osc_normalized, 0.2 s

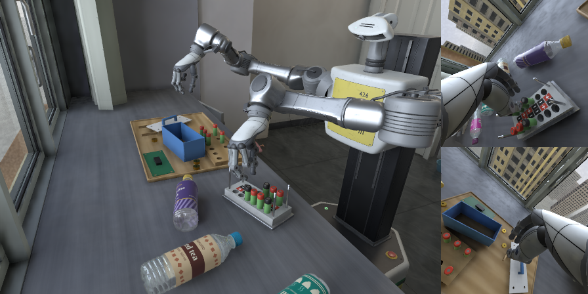R 628 -417 205, 0 0 -100, 100 0 0, 22, tips 15 31 134, 26 69 135, 7 69 135, -11 43 72. L 680 125 110, -6 29 -96, -98 -20 0, 21, tips 16 -32 134, 26 -69 135, 7 -69 135, -11 -44 71. Base. Camera 1076 702 521, -43 -79 -43, -88 48 0

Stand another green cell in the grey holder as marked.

[0.000, 0.000, 0.000, 0.000, 0.000, 0.000, 0.58, 0.000, 0.000, 0.000, 0.000, 0.000, 0.000, 0.000, 0.000, 0.000, 0.000, 0.000, 0.000, -0.068, -0.199, 0.100, -0.040, 0.005, -0.047, 0.60, 0.000, 0.000, 0.000, 0.000, 0.000, 0.000, 0.000, 0.000, 0.000, 0.000, 0.000, 0.000, 0.000, 0.000, 0.000]
